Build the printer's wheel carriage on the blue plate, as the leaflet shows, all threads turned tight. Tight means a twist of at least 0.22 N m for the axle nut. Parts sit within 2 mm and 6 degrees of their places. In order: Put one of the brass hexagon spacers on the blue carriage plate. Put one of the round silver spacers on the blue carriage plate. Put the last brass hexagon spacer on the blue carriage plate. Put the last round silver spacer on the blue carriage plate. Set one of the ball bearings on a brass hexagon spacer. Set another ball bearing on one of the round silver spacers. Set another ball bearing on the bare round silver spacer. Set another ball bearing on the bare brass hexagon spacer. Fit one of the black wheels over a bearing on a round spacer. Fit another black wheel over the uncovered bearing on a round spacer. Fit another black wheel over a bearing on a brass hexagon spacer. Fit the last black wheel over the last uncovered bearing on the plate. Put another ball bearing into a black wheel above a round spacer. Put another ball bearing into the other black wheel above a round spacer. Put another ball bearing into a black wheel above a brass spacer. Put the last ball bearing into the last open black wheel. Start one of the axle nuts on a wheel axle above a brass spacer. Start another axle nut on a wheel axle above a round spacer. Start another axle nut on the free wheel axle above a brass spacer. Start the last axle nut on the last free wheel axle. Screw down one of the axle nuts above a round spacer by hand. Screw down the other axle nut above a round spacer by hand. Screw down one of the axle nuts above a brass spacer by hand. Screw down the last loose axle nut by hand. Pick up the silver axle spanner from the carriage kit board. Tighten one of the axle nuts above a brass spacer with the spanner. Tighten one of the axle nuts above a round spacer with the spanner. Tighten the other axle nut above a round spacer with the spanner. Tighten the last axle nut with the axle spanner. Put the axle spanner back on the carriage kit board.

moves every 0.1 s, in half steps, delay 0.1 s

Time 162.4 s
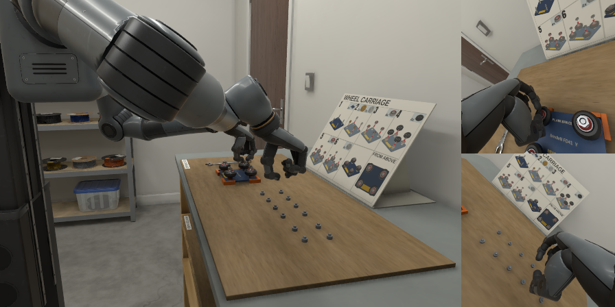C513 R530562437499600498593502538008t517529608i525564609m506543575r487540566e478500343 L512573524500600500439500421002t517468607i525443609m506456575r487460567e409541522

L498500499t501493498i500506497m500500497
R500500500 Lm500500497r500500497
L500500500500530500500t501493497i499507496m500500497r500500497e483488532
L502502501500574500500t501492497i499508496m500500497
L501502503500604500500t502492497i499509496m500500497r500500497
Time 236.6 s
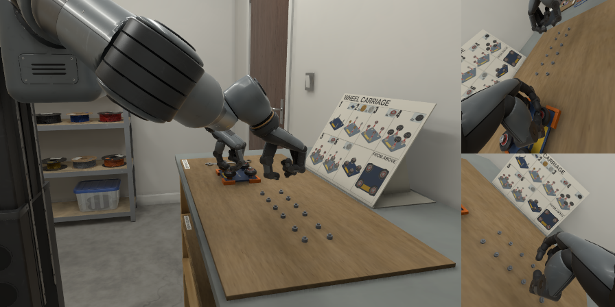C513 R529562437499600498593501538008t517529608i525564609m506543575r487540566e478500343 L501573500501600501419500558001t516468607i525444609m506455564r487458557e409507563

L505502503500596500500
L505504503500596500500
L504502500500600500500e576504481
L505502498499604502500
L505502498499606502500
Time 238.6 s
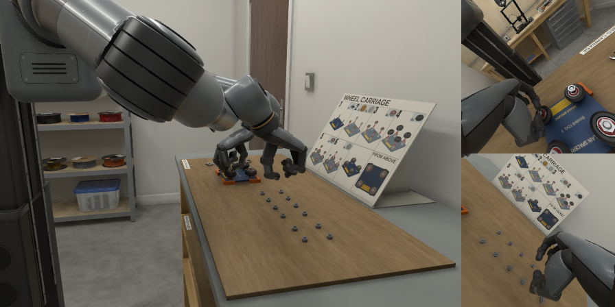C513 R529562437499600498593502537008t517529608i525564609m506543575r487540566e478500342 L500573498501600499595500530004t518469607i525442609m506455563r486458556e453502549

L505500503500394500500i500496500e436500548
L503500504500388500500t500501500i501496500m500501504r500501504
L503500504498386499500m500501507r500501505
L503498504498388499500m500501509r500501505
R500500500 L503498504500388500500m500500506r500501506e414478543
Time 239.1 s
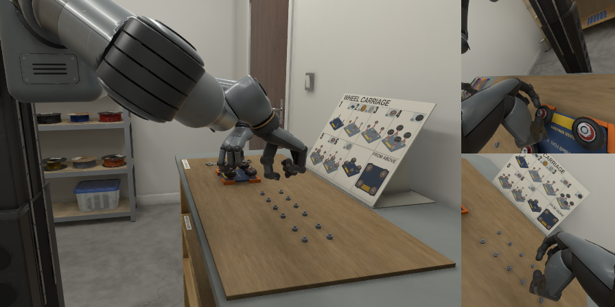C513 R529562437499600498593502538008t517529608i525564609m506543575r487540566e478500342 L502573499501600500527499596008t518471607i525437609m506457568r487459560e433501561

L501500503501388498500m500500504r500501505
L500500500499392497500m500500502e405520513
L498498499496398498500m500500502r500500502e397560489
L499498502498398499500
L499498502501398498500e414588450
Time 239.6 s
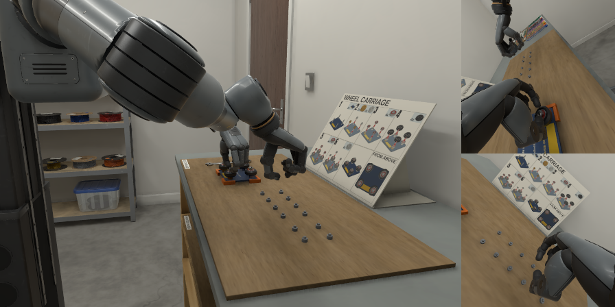C513 R530562437499600498593502538008t517529608i525564609m506543575r487540566e478500343 L502573500500600501442499582008t518471607i525437609m506457574r487460566e414504564

L500500500502396496500
L499500502502390496500
L498498504501386498500
L498498504503386499500
L499500502503386499500e513572378
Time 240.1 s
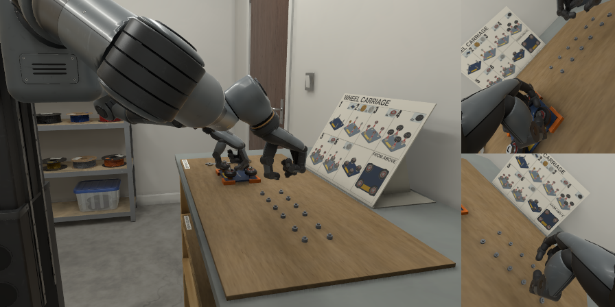C513 R529562437499600498593502538008t517529608i525564609m506543575r487540566e478500343 L501573501500600500401500487008t518471607i525437609m506457575r487460566e397534535

L497500501502388501500
L496486500502414501500
L493464501503460499500
L492458516503484499500
L488466539502484501500
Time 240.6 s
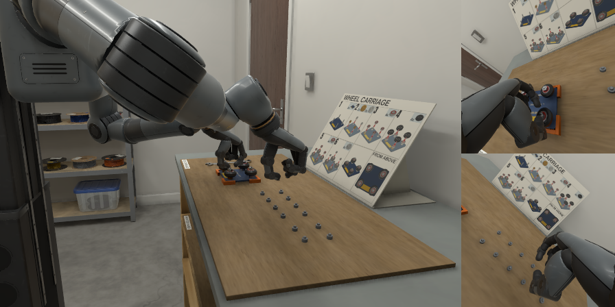C513 R530562437499600499593502538008t517529608i525564609m506543575r487540566e478500343 L500569502500600501433501426008t518471607i525437609m506457575r487460566e402542517

L485482553499478502500e497500505
L485498558500470500500
L487510559502464501500
L486516556502464501500
L489524542500468500500
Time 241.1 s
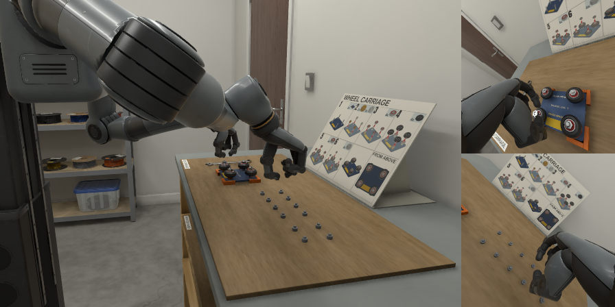C513 R530562437499600498593502538008t517529608i525564609m506543575r487540566e478500343 L496567516499600501454500411008t518471607i525437609m506457575r487460566e400543516

L493528521500474500500i500501500
L499524506502484501500t499496501i499505500
L500514500
L500506500500498500500i500506499
Lt500497500i499506500
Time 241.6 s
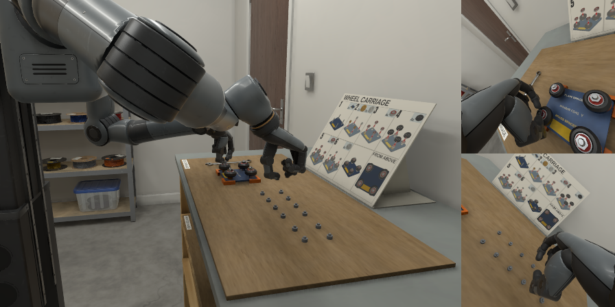C513 R530562437499600498593502538008t517529608i525564609m506543575r487540566e478500343 L495572520499600501469500405003t517468608i525441609m506457575r487460566e401544514

Li500501500
Lt500501499
L499502497t501498498i500504497m500500499r500500499
L500502500500530500500m500500497r500500498e479490532
L502502501500574500500t501497499i500506498r500500497
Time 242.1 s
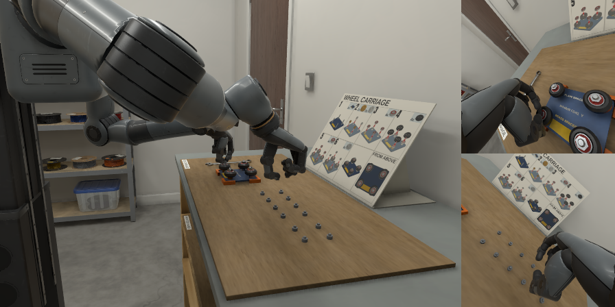C513 R530562437499600499593502538008t517529608i525564609m506543575r487540566e478500343 L495572521499600501462500408001t517467607i525443609m506457574r487460566e399543516

L502502501500604500500m500500497r500500497e434452603
L502502501500612500500i500504498m500500498
L502502501500614500500m500500498r500499498
L501502498498614499500t500497499e476404618
L501502498498612499500
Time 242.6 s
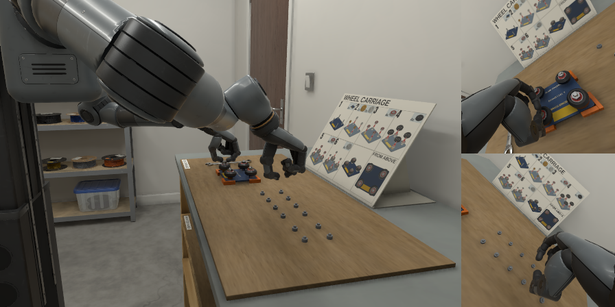C513 R529562437499600499593501538008t517529608i525564609m506543575r487540566e478500343 L496572521499600502404500473001t518467607i525443609m506456570r487459562e387531538

L501502498498610499500
L503502499498604499500
L502502501499596502500t501496499i499505498m500500499r500500499
L503502504499590502500e579410547
L503502504500590500500t502494498i500506497m500499498r500500498
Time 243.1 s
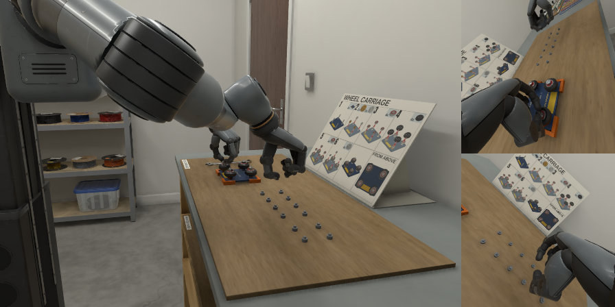C513 R529562437499600498593501538008t517529608i525564609m506543575r487540566e478500343 L496572520501600502428499569001t517467607i525443609m506457569r487459561e401495567

L504502502498590499500
L503502499497596501500t501493497i499508496m500500497r500499498
L504502497499606502500
L505502496500612500500t501492497m500500497r500499498
L505502496500614500500t502491497i499509495
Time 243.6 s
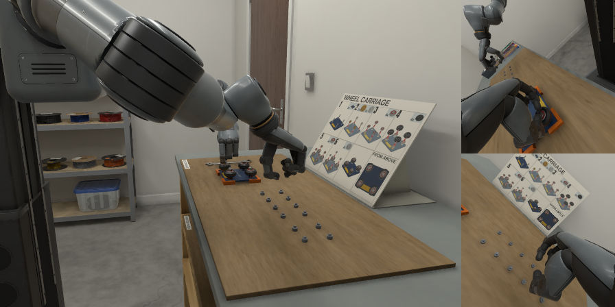C513 R529562437499600498593501538008t517529608i525564609m506543575r487540566e478500343 L496572520502600501501499600001t517467607i525443609m506456566r487458559e416497567

L503502495499614502500
R501500498 L504502493499616502500
L502502492502614501500
L502502492502614501500m500499499r500500499e571494468
L501502494502590501500t501496498i500505497m500500499e557480478
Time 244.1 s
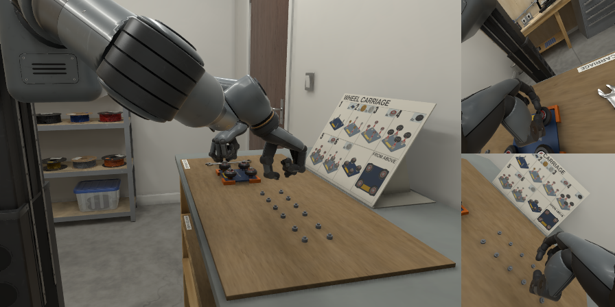C513 R529562437499600498593501538008t517529608i525564609m506543575r487540566e478500343 L496572519502600499587499550001t517467607i525443609m506456565r486457558e438503558

L499502493500548500500t499500500i500501500m500501500r500500501
R501502498 L500502491500490500500t500501500i500499500m500501501r500500501
L503502495500434500500t499502500i500498500
L504502500500400500500t500503500i500497500e454496528
L504500505500388500500t500503500i500497500
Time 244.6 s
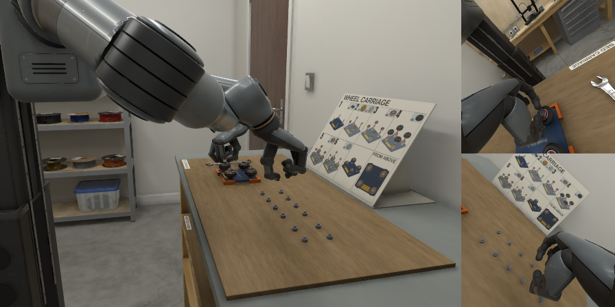C513 R530562436499600499593502537008t517529608i525564609m506543575r487540566e478500342 L496573518501600499586499550003t517468607i525442609m506456565r487457558e442500557

R499498502 L503498504500386500500i500497500m500500501r500500501
L503498504498386499500t500499500i500497500m500500505r500501504
L503498504498386499500t500499500m500500506r500502506e416468535
L503500504500386500500i500499500m500500506r500501505
R500500500 L503500504500392500500m500500504r500501504
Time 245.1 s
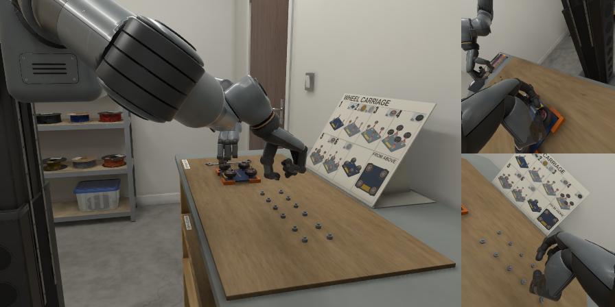C513 R529562437499600499593502538008t517529608i525564609m506543575r487540566e478500342 L497573519501600501500499600006t517469607i525438609m506456570r487459563e423496566

L501500503499404497500m500500503
L499500502499414497500
L498498499498418499500r500500501e438514497
L500498496498420499500m500500501r500500501e426560481
L499498497499418497500m500500501e415598460
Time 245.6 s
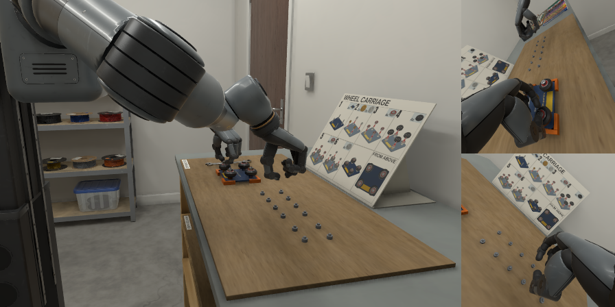C513 R530562437499600499593502538008t517529608i525564609m506543575r487540566e478500343 L497573520500600502426499567006t517469607i525438609m506456573r487460566e406490569

L499498502501406498500m500500501
L500498504501396498500
L500498504504390497500
L500500504503386499500
L499500502503384499500
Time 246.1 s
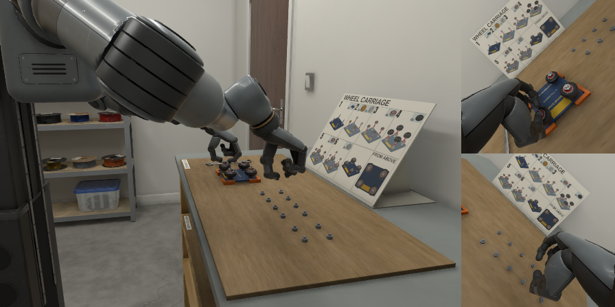C513 R529562437499600498593502538008t517529608i525564609m506543575r487540566e478500343 L496573521499600501404499472006t517469607i525438609m506456574r487460566e388525545

L498500499503384499500t501498500i500502500
L498498499503386499500t500496500i499505500e559572389
L496498498502390501500
L499498497502428501500t500501500i499505500
L501500498502470501500t501501500i500501500
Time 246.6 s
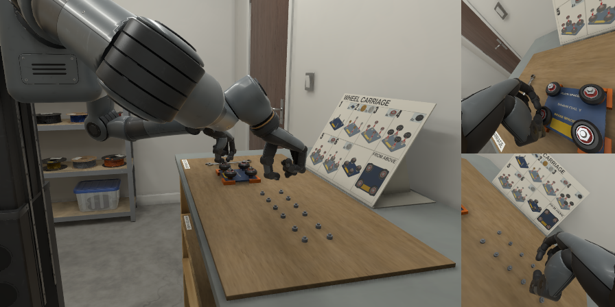C513 R530562437499600498593502538008t517529608i525564609m506543575r487540566e478500343 L495573520499600500465500406001t517467607i525442609m506456574r487460566e400542518

Lt501498499i500503498m500500499
L497500501i500503498m500500497r500500498
Lt500496499i499504498r500500497
Lm500500497
Lm500500497r500500497
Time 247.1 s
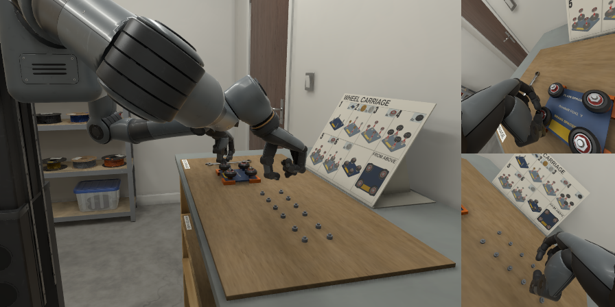C513 R530562437499600498593502538008t517529608i525564609m506543575r487540566e478500343 L495573520499600500467500405001t517467607i525443609m506456571r487460564e401543518

Lm500500497r500500497
Lm500500497
L498500499500520500500m500500497r500500497
L499500502500564500500m500500497e455472567
L499502502500600500500t501496499i500505498m500500497r500499498
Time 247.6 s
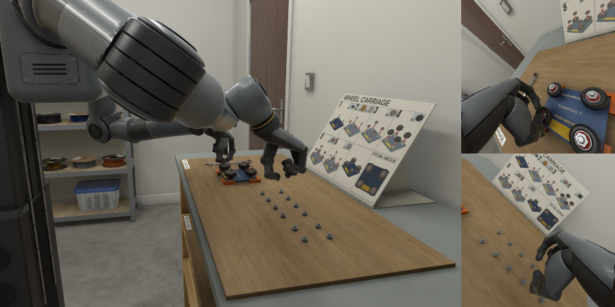C513 R530562437499600499593502538008t517529608i525564609m506543575r487540566e478500343 L496573520499600501449500414001t517467607i525443609m506456567r487459559e397540524

L499502502500612500500t501495498i499505497r500499498
L499502502498612499500t501494498i499506497m500499498e454416612
L502502501498614499500t501493497i499507496r500499498
L503502499500614500500t501492497i499508496
L503502499498610499500t502491496i499509495r500499499
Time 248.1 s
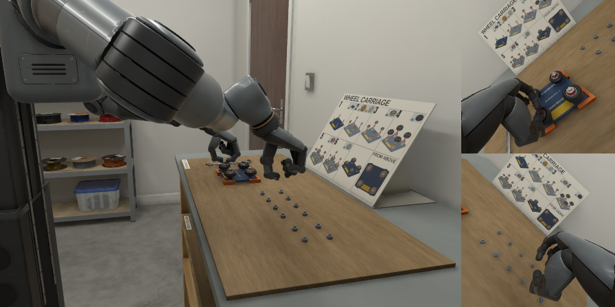C513 R529562437499600499593501538008t517529608i525564609m506543575r487540566e478500343 L496573520500600502400500491001t517467607i525443609m506455564r487458557e388523547

L503502499498604499500
L503502499498594499500
L504502500500586500500m500500499
L505502503500584500500
L505502503500582500500e562488503
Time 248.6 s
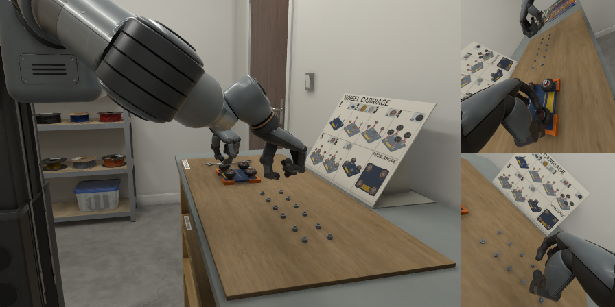C513 R529562437499600498593501538008t517529608i525564609m506543575r487540566e478500343 L496573520501600502431499572001t517467607i525443609m506455564r486457556e402492568

L504502500499584502500
L504502497499596502500
L504502497498606499500
L505502496498612499500
L503502495500616500500
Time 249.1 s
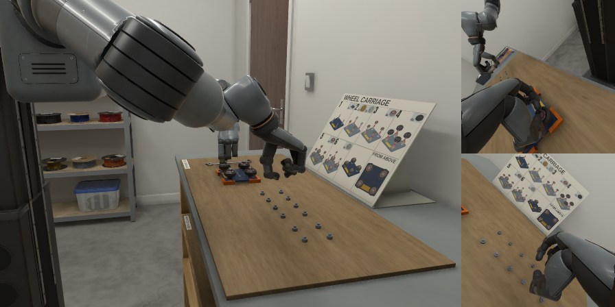C513 R529562437499600498593501538008t517529608i525564609m506543575r487540566e478500343 L496573519502600500510500599001t517467607i525443609m506455563r486457556e419496567

L504502493502614501500
L504502493501610503500t501493497i499507496
L504500493499574502500t501497499i500503499
R501500498 L502500492500526500500t500501500i500499500
L503502495501466498500t500502500e485494510
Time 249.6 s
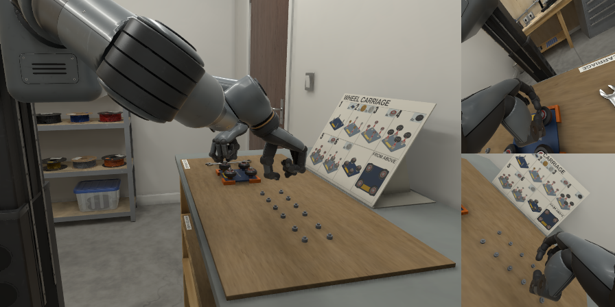C513 R529562437499600498593502538008t517529608i525564609m506543575r487540566e478500343 L496572519501600499581500558001t518467607i525443609m506455563r486457556e438501559

L504502497500418500500t499502500i500497500
R499500502 L503502504500392500500t499503500i500497500
L502500505500386500500
L500498504500386500500t500502500
L501498503498386499500e417462529
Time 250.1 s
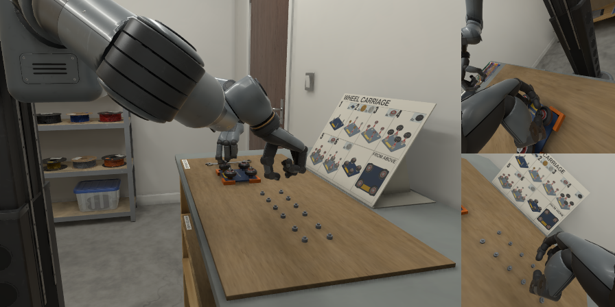C513 R530562437499600498593502537008t517529608i525564609m506543575r487540566e478500343 L497573519501600501515499599006t517470607i525440609m506455563r486457556e425499565

L503498504498392499500t500499500i500498500m500501504r500501503
L503498504499402497500m500502507r500501505
L501500503499410497500m500502508r500500506e433496503
L498498499498414499500t500499501m500500506r500501506e429532489
L498498495498416499500m500499505r500501505e420580467
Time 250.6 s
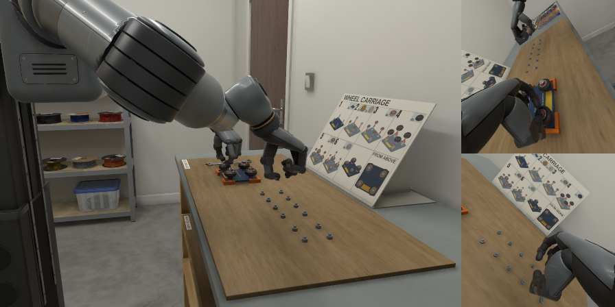C513 R530562437499600499593502538008t517529608i525564609m506543575r487540566e478500343 L497573520500600502431499572005t517470607i525438609m506457570r487458562e406491569

L499498497499410497500e414620436
L499498502501398498500t501500500i500501500m500499503r500501502
L500498504503390499500i500505500m500500501
L500498504503386499500
L499498502504414497500i500505500
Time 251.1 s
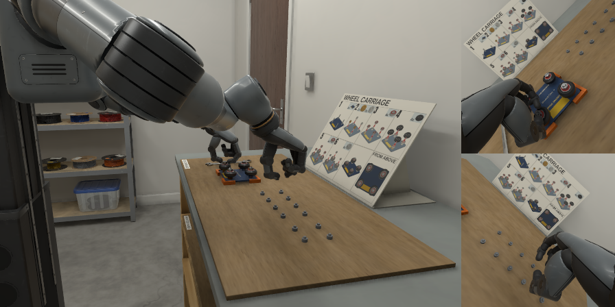C513 R529562437499600498593502538008t517529608i525564609m506543575r487540566e478500343 L496573520499600501402499480004t518470608i525442609m506456575r487460566e387525545

L500500500503458499500i500505500
L501500503501488498500t500499499i500501499
Lt500497499i500502498m500500499r500500499
Lt501493497i500504496m500500497r500500497
Lt500494498
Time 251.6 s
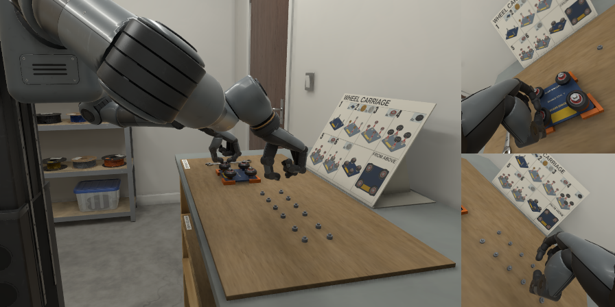C513 R530562437499600498593502538008t517529608i525564609m506543575r487540566e478500343 L496573521500600501407501462002t518469607i525444609m506456574r487460565e387530539

Lt500497499i500503498m500500497r500500497
Lm500500497r500500497
L500500500500528500500m500500497r500500497
L499500502499574502500t501496499i500504499m500500497r500500497
L500502504499602502500
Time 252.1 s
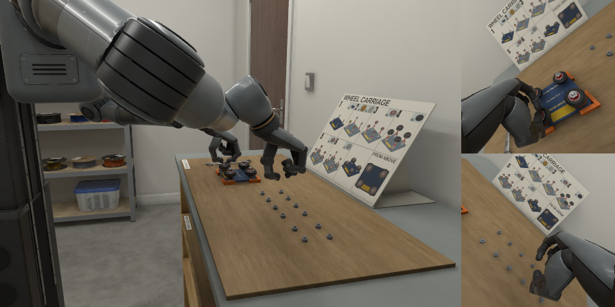C513 R530562437499600499593501538008t517529608i525564609m506543575r487540566e478500343 L496573520500600502401500486002t517468607i525444609m506456569r487460561e387524546

L501502503500610500500t501495499i500505498m500500497r500499497e542370613
L502502501500604500500t501494498i500507497m500500497
L502502501500594500500t501493497i499508496m500500497
L503502504500588500500t501491496i499509495m500499498r500499499e576416540
L503502506499586502500t502491496m500499498
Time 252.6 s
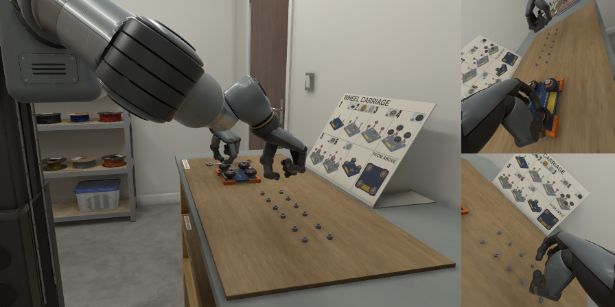C513 R529562437499600498593501538008t517529608i525564609m506543575r487540566e478500343 L497573520501600502424499565001t517468607i525444609m506456565r487459558e399498566

L504502505499590502500r500499499
L504500502497596501500r500499499
L504500500497604501500
L504502500498610499500
L504502497500614500500
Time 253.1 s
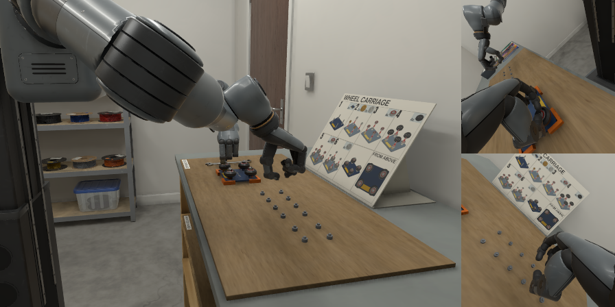C513 R529562437499600498593501538008t517529608i525564609m506543575r487540566e478500343 L496573519502600500512500599001t518467607i525444609m506455564r486457556e421498565

L504502497502614501500
L505502496502616501500
L505500496500594500500t501495498i500505497
L503500495499552502500t500499500i500501500
R501500498 L503500495502498501500t500501500i500499500
